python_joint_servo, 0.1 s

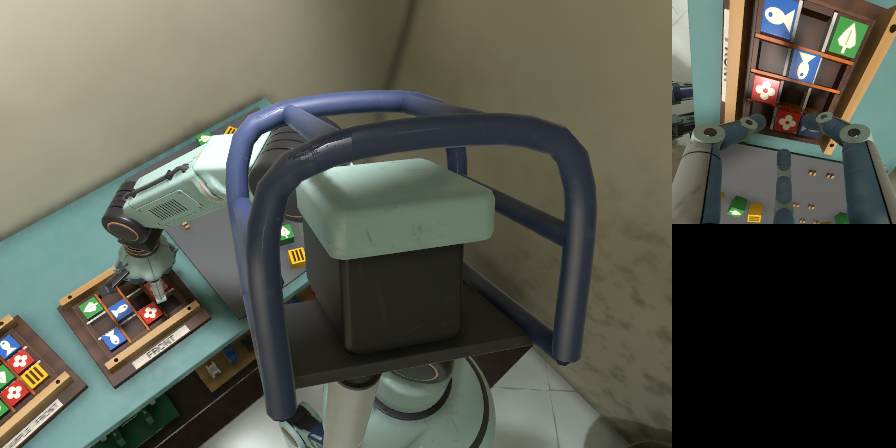R joints -32 26 107 -5 39 49, 397 254 90, 2 2 -100, 97 -24 1, 48, tips 0 -32 147, 28 16 147, -28 16 147. Torso joints 285. Base. Camera -106 386 1132, 32 -41 -85, -64 -76 12
arm.servo_j([-0.552, 0.452, 1.874, -0.093, 0.688, 0.862])
arm.gripper.move(0.048)
arm.move_thumb(0.000, -0.032, 0.147)
arm.move_index(0.028, 0.016, 0.147)
arm.move_middle(-0.028, 0.016, 0.147)
torso.move(0.285)
base.move(0.000, 0.000, 0.000)

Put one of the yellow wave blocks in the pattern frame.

arm.servo_j([-0.466, 0.365, 2.029, -0.093, 0.626, 0.920])
